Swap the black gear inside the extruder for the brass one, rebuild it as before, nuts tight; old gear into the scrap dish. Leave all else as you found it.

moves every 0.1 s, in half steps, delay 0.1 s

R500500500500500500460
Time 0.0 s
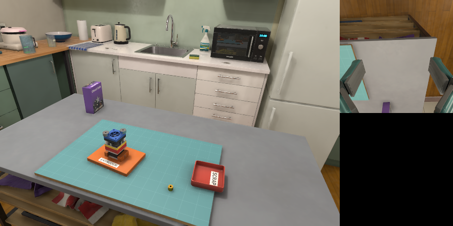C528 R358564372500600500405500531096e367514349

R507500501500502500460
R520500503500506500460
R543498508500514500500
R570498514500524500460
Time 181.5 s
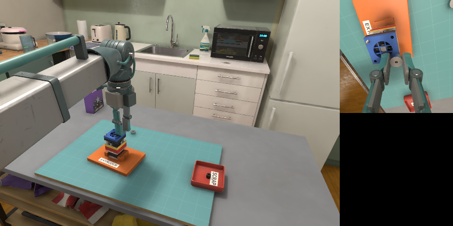C528 R468587392500600500571500571019e461533369

R500500500500652500500
R500500500500626500500
R500500500500582500500
hold
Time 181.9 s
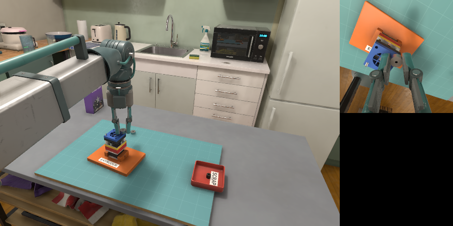C528 R468587392500600500600500501019e461533369

hold
hold
hold
hold
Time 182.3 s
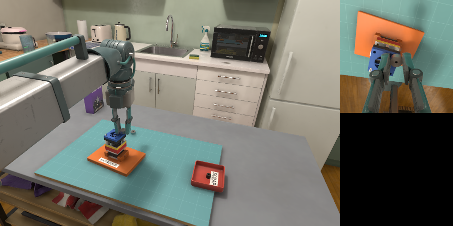C528 R468587392500600500600500490019e461533369

R500500500500490500510
R500500500500474500508
R500500500500438500500
R500500500500400500500
R500500500500372500500
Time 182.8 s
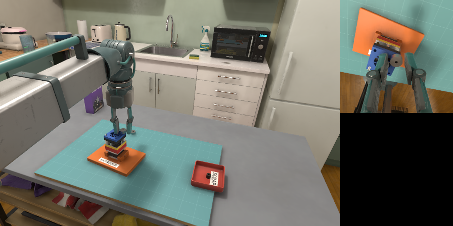C528 R468587392500600500599500510027e461533369

R500500500500360500500
R500500500500354500500
R500500500500354500500
R500500500500352500500
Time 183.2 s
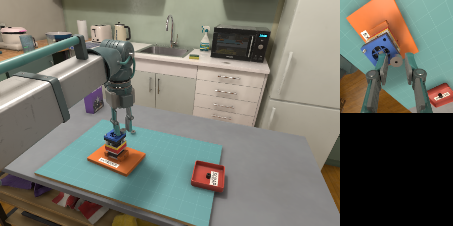C528 R468587392500600500572500570027e461533369

R500500500500352500500
R500500500500352500500
R500500500500352500500
R500500500500352500500
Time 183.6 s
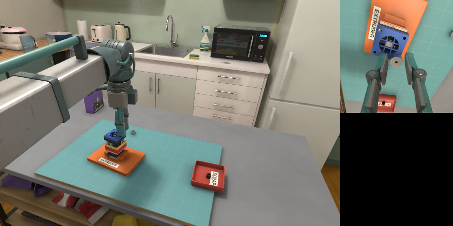C528 R468587392500600500498500600027e461533368

R500500500500352500500
R500500500500352500500
R500500500500352500500
R500500500500354500500
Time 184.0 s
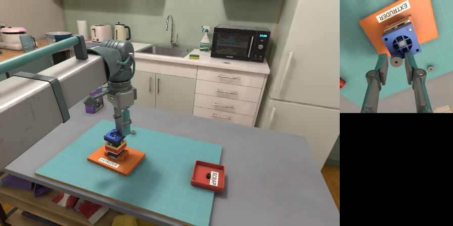C528 R468587392500600500419500558027e461533368

R500500500500354500500
R500500500500352500500
R500500500500352500500
R500500500500352500500
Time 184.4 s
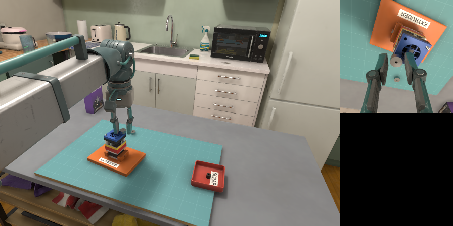C528 R468587392500600500402500480027e461533368

R500500500500352500500
R500500500500352500500
R500500500500360500500
R500500500500398500500
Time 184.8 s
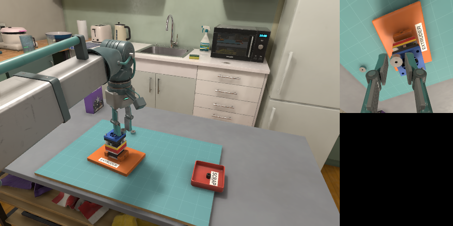C528 R468587392500600500448500415027e461533369

R500500500500442500500
hold
hold
hold
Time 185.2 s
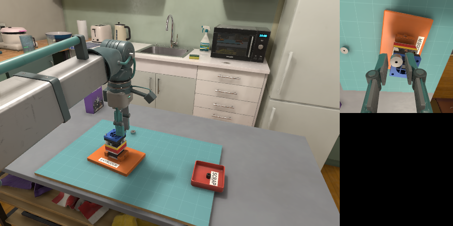C528 R468587392500600500480500402027e461533369

hold
hold
R500500500500500500482
hold
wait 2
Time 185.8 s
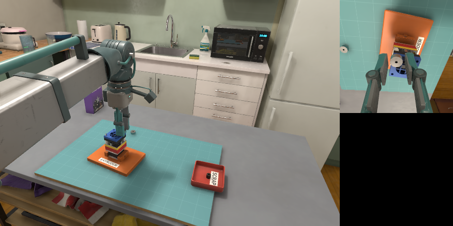C528 R468587392500600500480500402023e461533369

hold
hold
hold
hold
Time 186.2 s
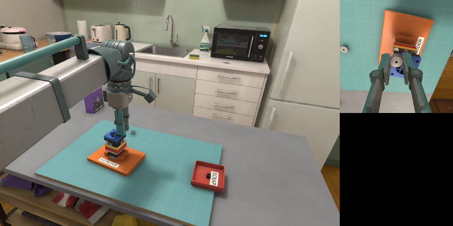C528 R468587392500600500480500402019e461533369

R500500500500526500500
R500500500500570500500
R500500500500610500500
R500500500500634500500
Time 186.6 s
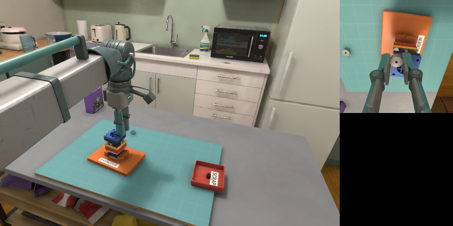C528 R468587392500600500460500408018e461533369

R500500500500644500500
R500500500500650500500
R500500500500650500500
R500500500500650500500
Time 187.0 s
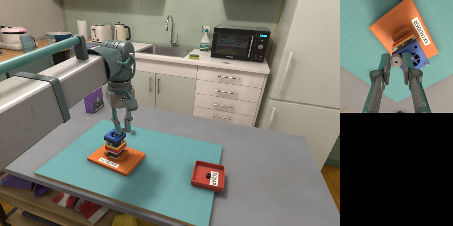C528 R468587392500600500411500455018e461533368

R500500500500650500500
R500500500500650500500
R500500500500652500500
R500500500500652500500
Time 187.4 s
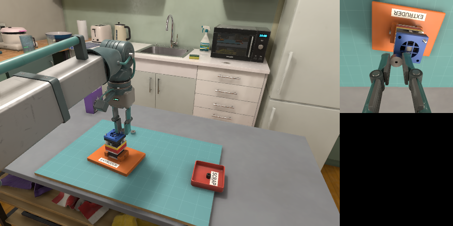C528 R468587392500600500411500545018e461533368

R500500500500652500500
R500500500500650500500
R500500500500650500500
R500500500500650500500
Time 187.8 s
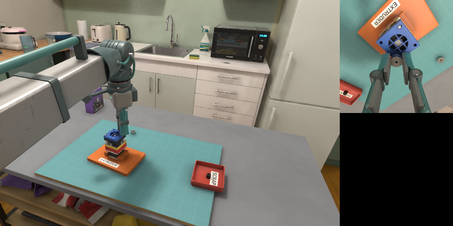C528 R468587392500600500465500594018e461533368

R500500500500650500500
R500500500500650500500
R500500500500652500500
R500500500500652500500
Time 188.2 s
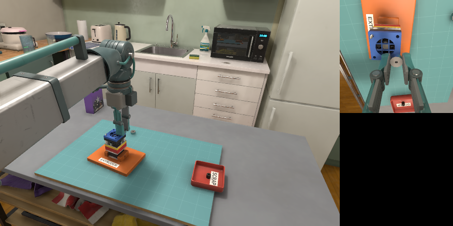C528 R468587392500600500545500589018e461533369

R500500500500652500500
R500500500500652500500
R500500500500476500500
hold
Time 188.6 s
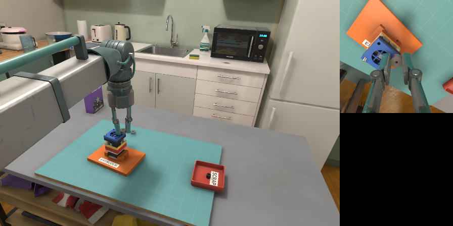C528 R468587392500600500598500518018e461533369

hold
hold
hold
R500500500500518500500
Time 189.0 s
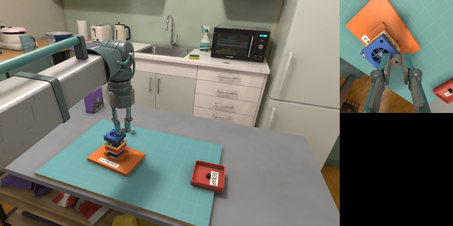C528 R468587392500600500585500553018e461533369

R500500500500550500500
R500500500500572500500
R500500500500578500500
R500500500500558500500
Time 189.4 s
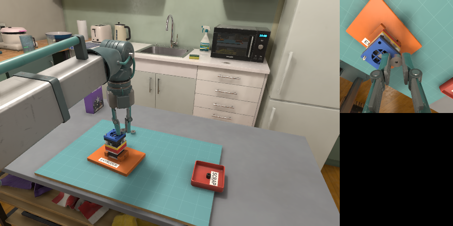C528 R468587392500600500595500531018e461533369

R500500500500534500500
hold
hold
hold
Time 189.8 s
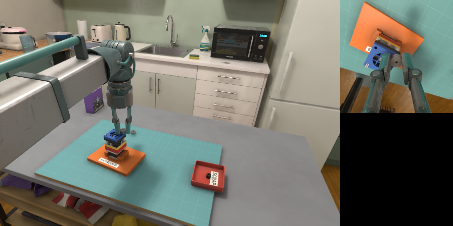C528 R468587392500600500599500512018e461533369

hold
R500500500500502500518
hold
hold
hold
